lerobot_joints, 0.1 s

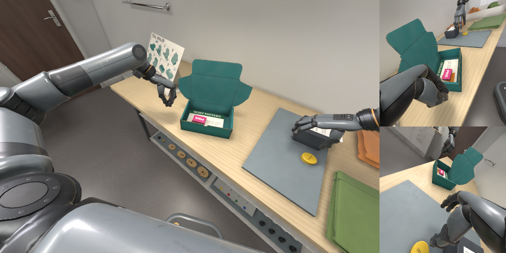R joints 56 104 -59 109 133 -56 -54, 502 -356 922, 0 1 -100, 45 89 1, 75, tips 17 1 124, 28 92 125, 6 93 124, -17 93 121. L joints 56 78 -46 102 116 -69 -20, 554 224 943, -23 -8 -97, -52 85 6, 0, tips 16 -40 123, 24 -51 125, 6 -50 125, -13 -52 121. Torso joints 566. Base. Camera 126 18 1318, 63 16 -76, 24 -97 0
{"right_j1.pos": 55.8, "right_j2.pos": 104.0, "right_j3.pos": -59.4, "right_j4.pos": 109.5, "right_j5.pos": 133.3, "right_j6.pos": -55.9, "right_j7.pos": -54.4, "right_grip.pos": 78, "right_thumb_x.pos": 16.8, "right_thumb_y.pos": 1.4, "right_thumb_z.pos": 123.9, "right_index_x.pos": 27.7, "right_index_y.pos": 92.3, "right_index_z.pos": 125.0, "right_middle_x.pos": 5.6, "right_middle_y.pos": 92.9, "right_middle_z.pos": 124.4, "right_ring_x.pos": -16.7, "right_ring_y.pos": 92.6, "right_ring_z.pos": 121.1, "left_j1.pos": 56.5, "left_j2.pos": 77.7, "left_j3.pos": -46.3, "left_j4.pos": 102.3, "left_j5.pos": 115.7, "left_j6.pos": -69.3, "left_j7.pos": -20.1, "left_grip.pos": 0, "left_thumb_x.pos": 16.3, "left_thumb_y.pos": -40.2, "left_thumb_z.pos": 123.5, "left_index_x.pos": 23.8, "left_index_y.pos": -51.3, "left_index_z.pos": 124.7, "left_middle_x.pos": 5.6, "left_middle_y.pos": -50.4, "left_middle_z.pos": 124.6, "left_ring_x.pos": -13.0, "left_ring_y.pos": -51.5, "left_ring_z.pos": 120.9, "t1.pos": 566.0, "forward.pos": 0.0, "left.pos": 0.0, "turn_left.pos": 0.0}

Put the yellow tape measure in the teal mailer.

{"right_j1.pos": 52.9, "right_j2.pos": 109.0, "right_j3.pos": -60.0, "right_j4.pos": 106.5, "right_j5.pos": 138.9, "right_j6.pos": -57.3, "right_j7.pos": -61.3, "right_grip.pos": 78, "right_thumb_x.pos": 16.9, "right_thumb_y.pos": 0.9, "right_thumb_z.pos": 123.9, "right_index_x.pos": 27.9, "right_index_y.pos": 91.6, "right_index_z.pos": 125.0, "right_middle_x.pos": 5.6, "right_middle_y.pos": 92.5, "right_middle_z.pos": 124.4, "right_ring_x.pos": -17.0, "right_ring_y.pos": 92.4, "right_ring_z.pos": 121.1, "left_j1.pos": 56.5, "left_j2.pos": 77.7, "left_j3.pos": -46.4, "left_j4.pos": 102.3, "left_j5.pos": 115.6, "left_j6.pos": -69.3, "left_j7.pos": -20.1, "left_grip.pos": 0, "left_thumb_x.pos": 16.8, "left_thumb_y.pos": -43.6, "left_thumb_z.pos": 122.5, "left_index_x.pos": 23.8, "left_index_y.pos": -48.3, "left_index_z.pos": 123.7, "left_middle_x.pos": 5.6, "left_middle_y.pos": -49.7, "left_middle_z.pos": 124.3, "left_ring_x.pos": -13.3, "left_ring_y.pos": -51.4, "left_ring_z.pos": 120.9, "t1.pos": 566.0, "forward.pos": 0.0, "left.pos": 0.0, "turn_left.pos": 0.0}
